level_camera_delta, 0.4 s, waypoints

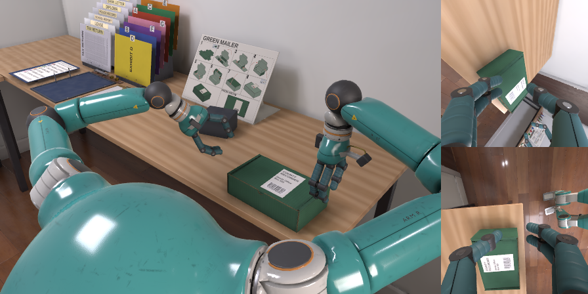R 249 556 743, 0 100 0, -69 0 -72, 39, tips 0 -29 145, 12 27 146, -12 28 147. L 4 563 987, 73 67 14, 63 -73 27, 40, tips 0 29 146, 12 -28 147, -12 -28 147. Base. Camera 1487, 0 51 86, 100 0 0

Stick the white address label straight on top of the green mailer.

done
